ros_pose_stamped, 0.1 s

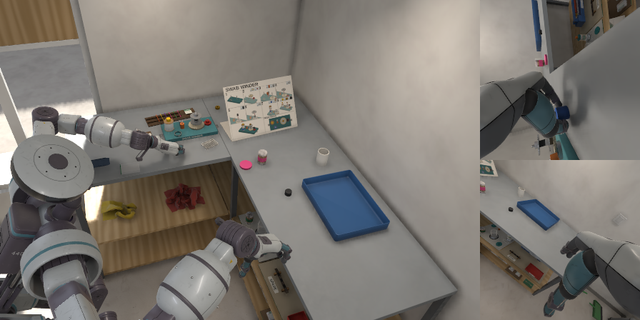R 661 -496 314, 0 0 -100, 100 0 0, 119, tips 21 -14 152, 30 130 154, 6 130 155. L 748 492 23, 60 56 -57, -68 74 1, 20, tips 21 -29 153, 23 -83 155, 9 -56 78. Base. Camera 212 -1084 1387, 38 65 -66, 88 -48 4
right_pose: {position: {x: 0.6613, y: -0.4958, z: 0.3143}, orientation: {x: 0.707, y: 0.707, z: 0.000, w: 0.000}}
right_gripper: {position: 0.1190}
right_thumb: {thumb_x: 0.0213, thumb_y: -0.0136, thumb_z: 0.1519}
right_index: {index_x: 0.0299, index_y: 0.1296, index_z: 0.1536}
right_middle: {middle_x: 0.0058, middle_y: 0.1303, middle_z: 0.1545}
left_pose: {position: {x: 0.7483, y: 0.4916, z: 0.0234}, orientation: {x: -0.321, y: 0.826, z: 0.171, w: 0.430}}
left_gripper: {position: 0.0197}
left_thumb: {thumb_x: 0.0215, thumb_y: -0.0293, thumb_z: 0.1531}
left_index: {index_x: 0.0232, index_y: -0.0832, index_z: 0.1546}
left_middle: {middle_x: 0.0086, middle_y: -0.0557, middle_z: 0.0782}
base: {forward: 0.0000, left: 0.0000, turn_left: 0.000}

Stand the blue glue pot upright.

right_thumb: {thumb_x: 0.0212, thumb_y: -0.0135, thumb_z: 0.1519}
left_pose: {position: {x: 0.7483, y: 0.4917, z: 0.0235}, orientation: {x: -0.321, y: 0.826, z: 0.170, w: 0.430}}
left_gripper: {position: 0.0320}
left_thumb: {thumb_x: 0.0215, thumb_y: -0.0215, thumb_z: 0.1531}
left_index: {index_x: 0.0212, index_y: -0.0926, index_z: 0.1546}
left_middle: {middle_x: 0.0086, middle_y: -0.0556, middle_z: 0.0860}
